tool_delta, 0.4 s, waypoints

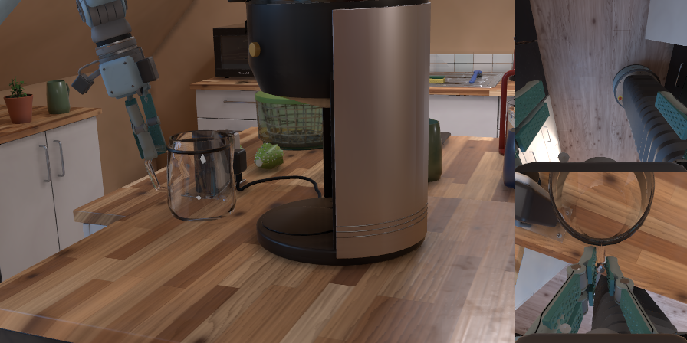R -182 246 1116, 24 97 -2, -8 0 -100, 12. L -794 175 1632, 0 100 0, 91 0 -41, 120. Camera 356, -1 25 97, 100 4 0

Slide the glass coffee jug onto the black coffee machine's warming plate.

R528500509501523499500 L500500500
